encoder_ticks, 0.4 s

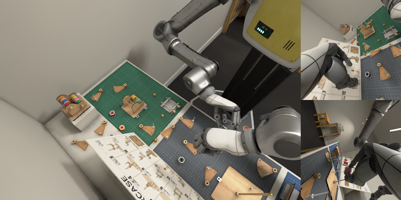R joints 38 32 -67 126 59 -24 -54, 428 154 121, 38 72 -58, -59 67 45, 9, tips 16 33 134, 16 69 136, 7 48 74, -11 45 66. L joints 37 56 -41 134 46 -67 17, 569 160 173, 24 3 -97, -59 80 -12, 24, tips 14 -23 134, 16 -79 135, 7 -47 80, -11 -44 72. Torso joints 748. Base. Camera 773 181 737, -24 -43 -87, -84 55 -4
2485,2415,1289,3479,2721,1776,1431,9,16,33,134,16,69,136,7,48,74,-11,45,66,2464,2688,1581,3577,2568,1287,2247,24,14,-23,134,16,-79,135,7,-47,80,-11,-44,72,748,0,0,2048

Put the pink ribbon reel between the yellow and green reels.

2383,2481,1386,3501,2754,1814,1518,0,15,38,133,17,64,135,7,48,74,-11,45,65,2464,2687,1580,3576,2567,1287,2247,24,14,-23,134,16,-78,135,6,-47,80,-11,-44,72,748,0,0,2048
